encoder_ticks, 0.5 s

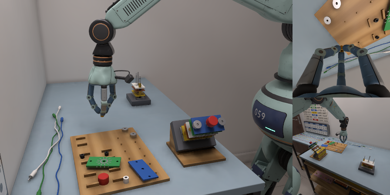R joints 13 55 68 4 50 -45, 628 -144 99, 6 2 -100, 87 49 6, 7, tips 0 -10 147, 11 6 147, -11 6 146. Torso joints 320. Base. Camera 708 654 405, -26 -91 -32, -96 28 0
2201,2674,2827,2089,2614,1535,7,0,-10,147,11,6,147,-11,6,146,320,0,0,2048

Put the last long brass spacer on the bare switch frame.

2348,2613,2898,2112,2624,1240,0,0,-5,145,4,3,144,-6,4,144,320,0,0,2048
